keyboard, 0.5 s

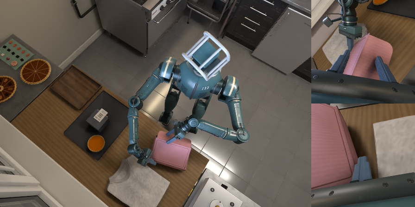R 40 1415 151, 62 71 -33, -45 -1 -89, 0. L 127 1290 294, -69 62 -37, 5 56 83, 63. Base. Camera 1492, 3 92 38, 100 -4 0

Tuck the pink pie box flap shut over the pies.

L> d3 f59 s7 i6 q6 j3 x1
